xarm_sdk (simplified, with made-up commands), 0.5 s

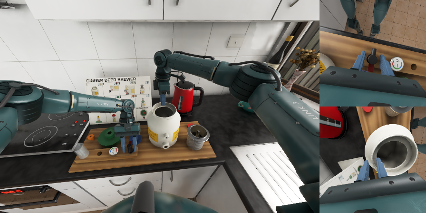R 567 -75 219, 1 0 -100, -100 0 -1, 22. L 413 103 62, -51 1 -86, 2 100 0, 41. Base. Camera 116 -10 535, 79 -9 -61, -11 -99 0
right.set_servo_cartesian([567.4, -75.4, 219.2, -179.6, -0.1, -89.9])
right.set_gripper_position(172)
left.set_servo_cartesian([412.8, 103.1, 62.3, 179.8, -30.6, 179.0])
left.set_gripper_position(314)
base.move(0.0, 0.0, 0.0)

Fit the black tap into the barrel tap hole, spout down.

right.set_servo_cartesian([567.3, -75.2, 215.0, -179.6, -0.2, -89.9])
right.set_gripper_position(0)
left.set_servo_cartesian([412.9, 103.0, 58.2, 179.8, -30.1, 179.0])
left.set_gripper_position(59)
base.move(-0.2, 0.2, 0.0)
